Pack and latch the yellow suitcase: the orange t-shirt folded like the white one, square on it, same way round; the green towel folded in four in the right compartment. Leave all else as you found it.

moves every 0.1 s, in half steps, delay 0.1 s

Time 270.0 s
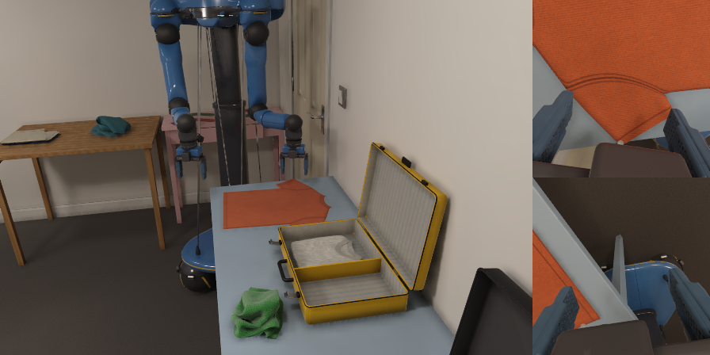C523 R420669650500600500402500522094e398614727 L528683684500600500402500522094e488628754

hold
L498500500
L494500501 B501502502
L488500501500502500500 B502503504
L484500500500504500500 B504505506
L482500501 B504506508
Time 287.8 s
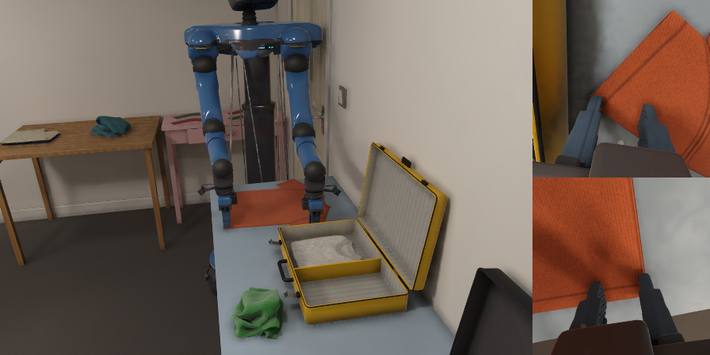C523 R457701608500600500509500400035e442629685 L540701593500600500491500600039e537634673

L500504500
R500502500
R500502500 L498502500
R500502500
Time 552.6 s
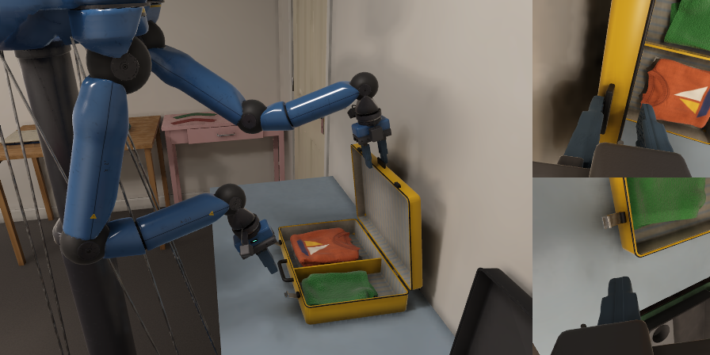C523 R501659472542591506590458514000e405608432 L579613531522597503404522485036e489577542

L479498497
L472502497501500498482
L468506496501500496500
L466508496500500494500
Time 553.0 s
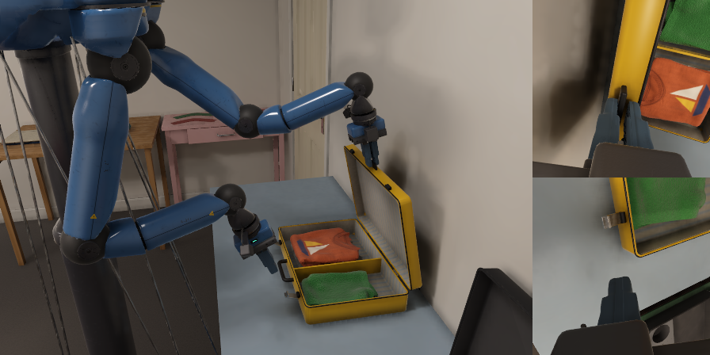C523 R501659472541591506590458514000e405608432 L574612531523597503404523485010e486581541

L468508496502500491500
L468508496502500491500
L469510493502500491500
L470510495501500489503
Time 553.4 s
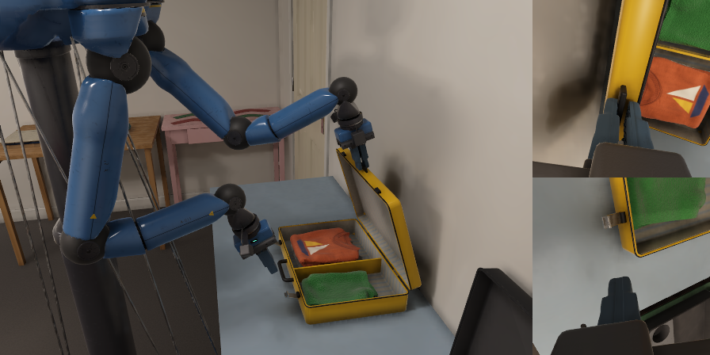C523 R501659472541591506590458514000e405609432 L567614530529596504406529486010e478589541

L470510497501500489503
L470510495501500489503
L472510495503500487503
L472512495503500487503
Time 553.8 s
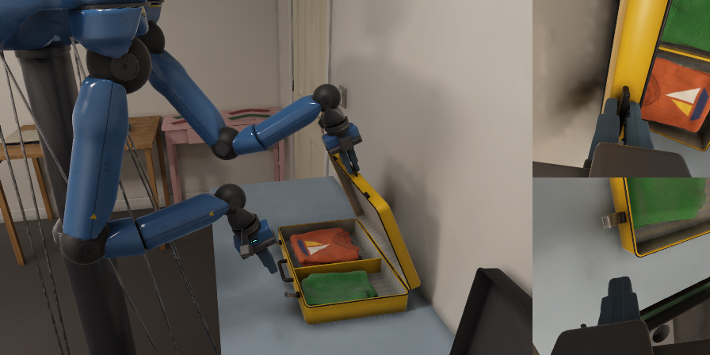C523 R501659472541591506590458514000e405609432 L560616529537593505408537486010e469597541

L472512495501500487503
L472512497501500489496
L472514497501500489500
L472514497501500487500
